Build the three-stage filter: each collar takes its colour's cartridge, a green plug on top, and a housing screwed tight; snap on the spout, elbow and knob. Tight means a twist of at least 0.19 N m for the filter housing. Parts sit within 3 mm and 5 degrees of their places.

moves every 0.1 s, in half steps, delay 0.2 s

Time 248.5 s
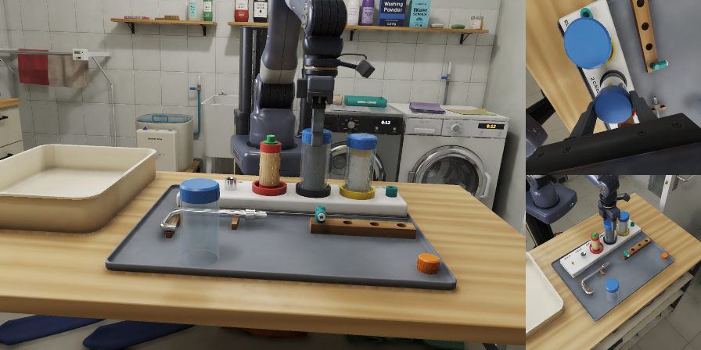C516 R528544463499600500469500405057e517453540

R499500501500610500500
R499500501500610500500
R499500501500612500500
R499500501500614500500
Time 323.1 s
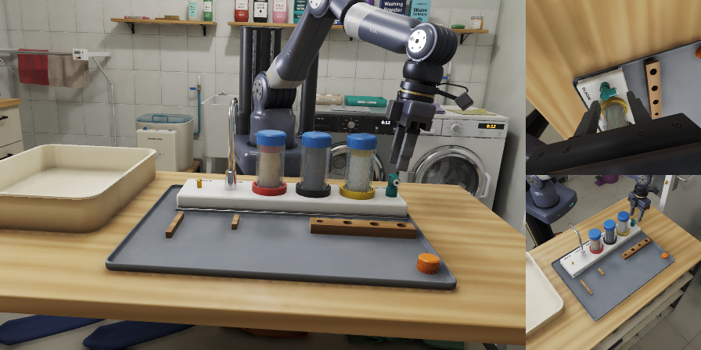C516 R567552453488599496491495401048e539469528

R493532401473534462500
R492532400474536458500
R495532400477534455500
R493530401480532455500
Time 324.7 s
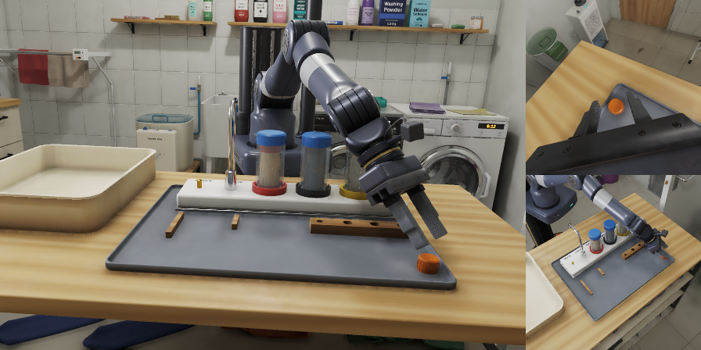C516 R565567398546574451427500431048e525496506

R500530503
R499518501
hold
hold
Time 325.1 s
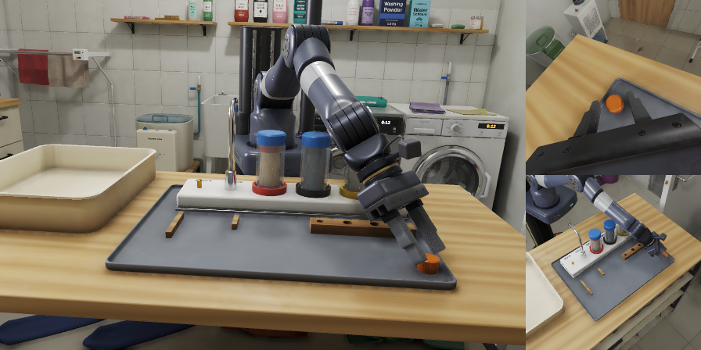C516 R566574399546573450427500432048e525498505

R499498501500500500460
R499498501500500500460
R500498503500500500460
R500498503500500500463
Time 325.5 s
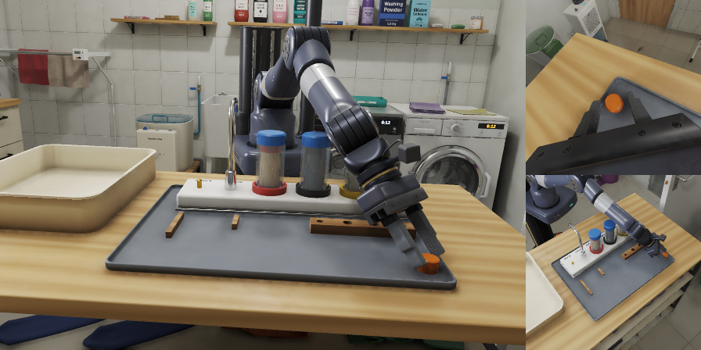C516 R565575398546573450427500432046e525499505

hold
hold
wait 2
R489462503
R476428504
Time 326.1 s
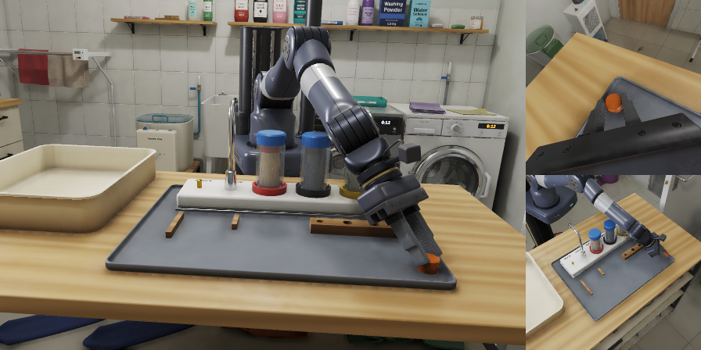C516 R566575399546573450427500432029e525499505

R446424509
R420442514
R404460515
R398470518
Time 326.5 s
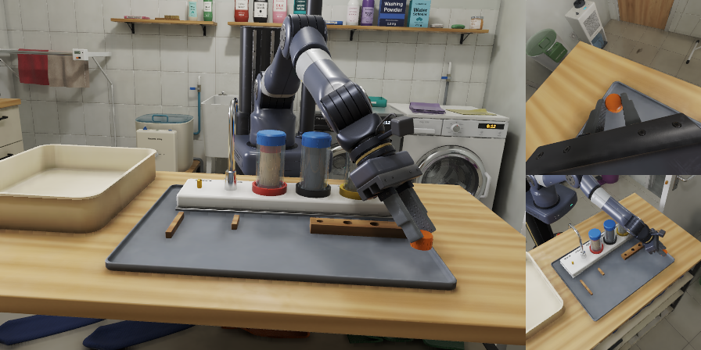C516 R558562400546573450427500432029e519489508

R397478522
R397476525
R400476531
R401478535
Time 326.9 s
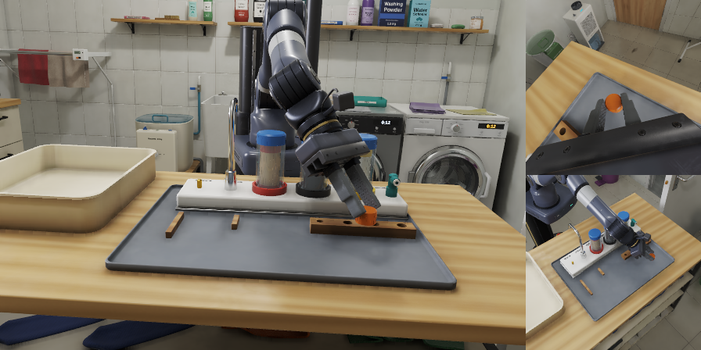C516 R535556403546573450427500432029e508481512

R403478542
R406476548
R410474555499500501500
R413476560
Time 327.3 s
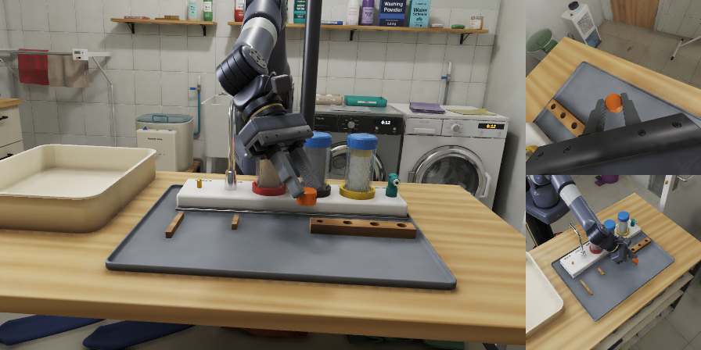C516 R514552411546573450427500432029e498474518

R420476567
R423476573
R430476580
R436478585
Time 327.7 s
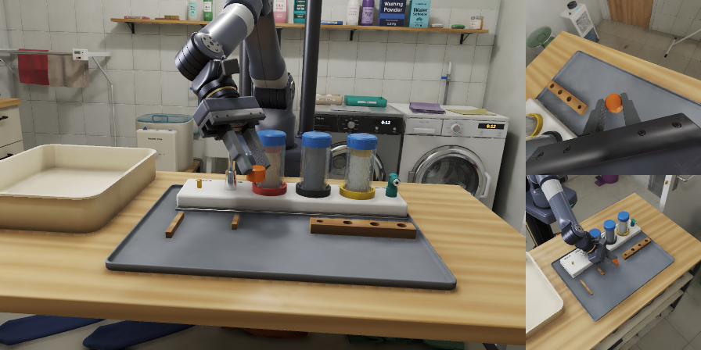C516 R495547424546573450427499432029e490465528

R444480591
R449484592
R453496594
R453514594
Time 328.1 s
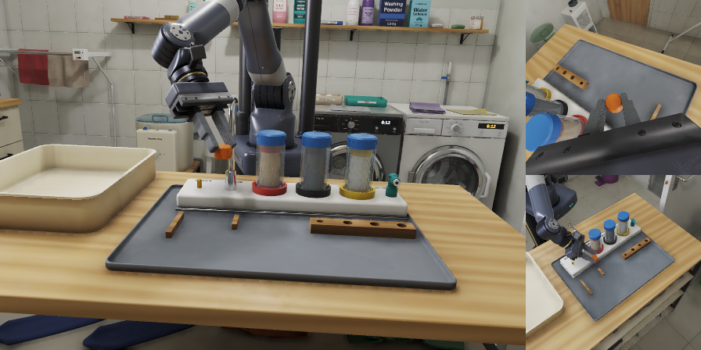C516 R481542442546573449427499432029e486457540

R460542578
R468568561
R481576537
R490570518
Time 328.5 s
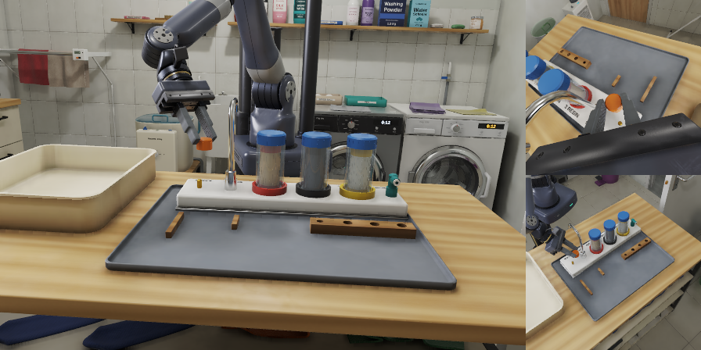C516 R472548461546573450427500432029e481455546

R499540507
R500512503
R501500501
hold
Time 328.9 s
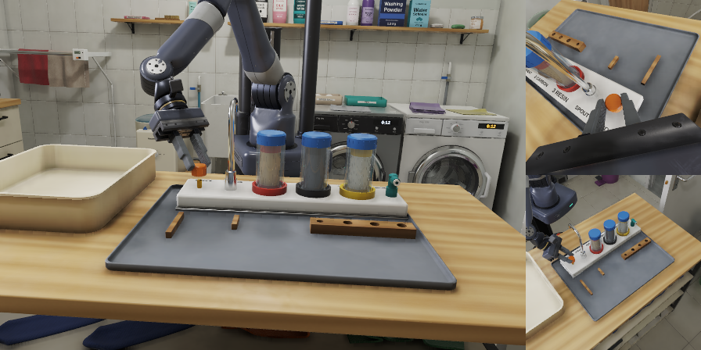C516 R470560464546573450427500432029e478458543

hold
hold
hold
R503498500
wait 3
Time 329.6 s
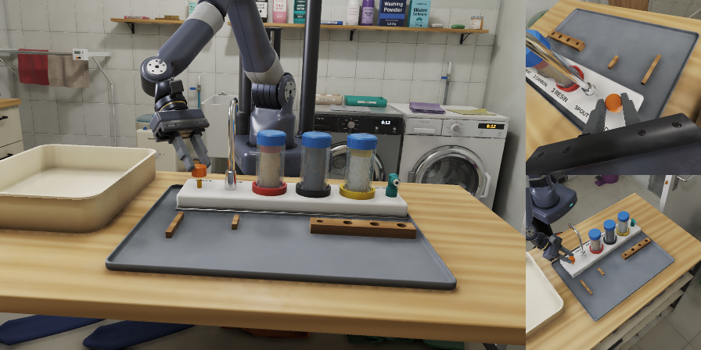C516 R470560464546573450427500432029e478458543

R500510503
R499522504
R499528501
R500526500
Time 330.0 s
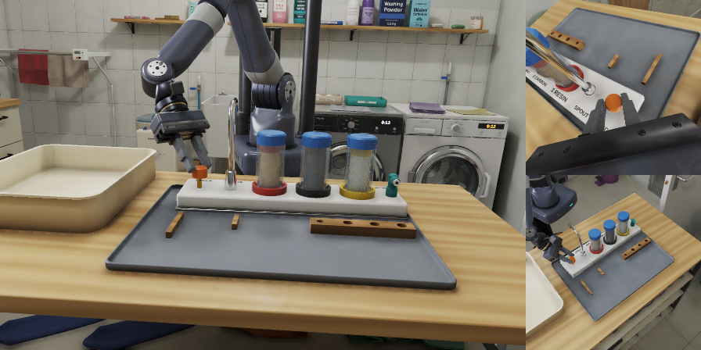C516 R470562464546573450427500432029e477459542

R503524500501500501500
R503520500503500503500
R503524497
R504530496506500503500
